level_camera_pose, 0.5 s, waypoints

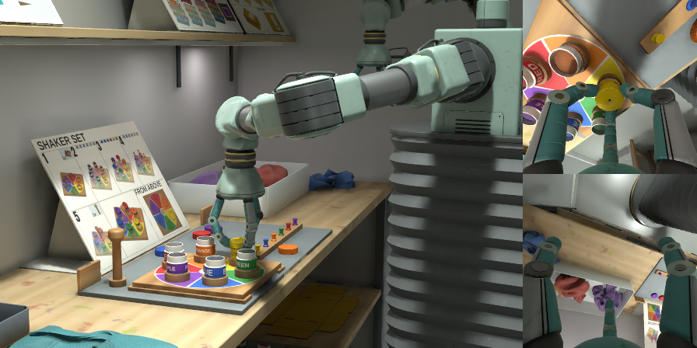R 304 142 2094, 0 100 0, -50 0 -87, 142, tips 0 -82 147, 71 41 147, -71 41 147. L -41 376 1463, 0 100 0, 59 0 81, 34, tips 0 24 145, 20 -14 144, -24 -12 145. Base. Camera 447, 0 16 99, 100 0 0
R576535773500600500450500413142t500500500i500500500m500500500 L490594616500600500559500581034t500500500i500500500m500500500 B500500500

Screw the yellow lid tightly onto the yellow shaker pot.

L490597615500600500572501569020t500474487i471519481m534518480
